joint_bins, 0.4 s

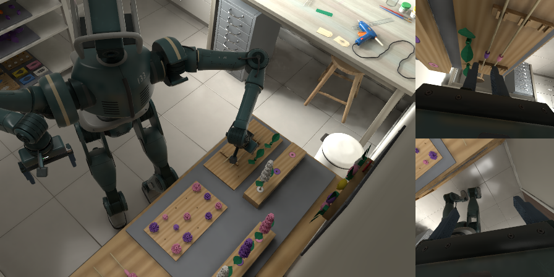R joints -2 122 30 117 -49 97 -141, 313 -314 385, 0 0 -100, 0 -100 0, 110. L joints 98 62 -120 112 -108 98 -21, 371 409 95, -16 53 -83, -95 -31 -1, 25. Torso joints 378. Base. Camera 980 -279 1369, -46 35 -82, 51 85 8

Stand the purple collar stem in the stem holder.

128 128 128 128 128 128 128 255 126 126 126 128 125 129 127 59 128 128 128 128
